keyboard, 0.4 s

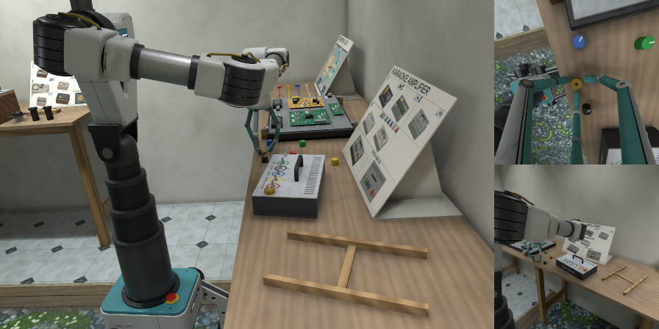R 10 455 1211, 0 100 0, 68 0 -73, 33, tips 0 -23 199, 20 12 200, -20 11 199. Base. Camera 471, -3 38 92, 100 9 0

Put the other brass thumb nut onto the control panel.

> a1 s1 x1
